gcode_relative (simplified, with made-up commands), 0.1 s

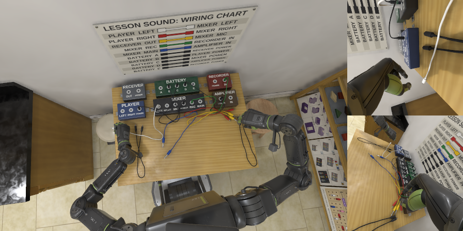R 339 -361 1077, 0 2 -100, 66 75 2, 5, tips 15 32 124, 16 61 125, 7 44 74, -10 40 66, -22 39 60. L 517 261 900, 48 63 -62, -81 59 -3, 6, tips 15 -32 124, 16 -61 125, 6 -44 74, -10 -40 66, -22 -39 59. Base. Camera 283 -8 1965, 21 -5 -98, -26 -96 0

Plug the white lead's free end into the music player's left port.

T1 G91 G1 X0.0 Y0.0 Z0.0 A0.0 B0.0 C0.0 S5.6
T2 G91 G1 X0.2 Y1.4 Z-5.4 A0.1 B0.1 C0.5 S5.8
